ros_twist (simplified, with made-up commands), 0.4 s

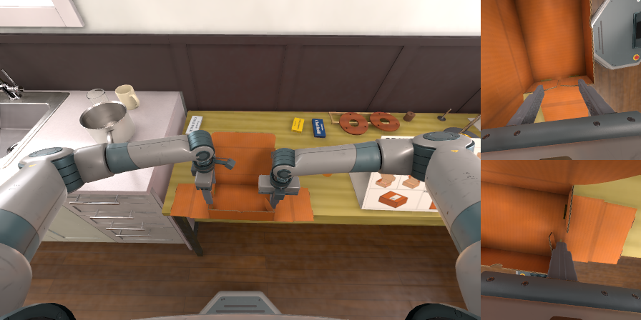R 489 -124 847, -1 1 -100, -4 -100 -1, 0. L 528 111 884, 1 0 -100, -100 4 -1, 77. Base. Head 0 52. Camera 126 -1 1587, 62 0 -79, 0 -100 0

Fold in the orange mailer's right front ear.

right_twist: {linear: {x: -0.053, y: 0.086, z: 0.000}, angular: {x: 0.00, y: 0.00, z: 0.00}}
right_gripper: {position: 0.000}
left_twist: {linear: {x: 0.000, y: 0.001, z: 0.000}, angular: {x: 0.00, y: 0.00, z: 0.00}}
left_gripper: {position: 0.079}
cmd_vel: {linear: {x: 0.000, y: 0.000}, angular: {z: 0.000}}
head: {pan: 0.00, tilt: 0.00}
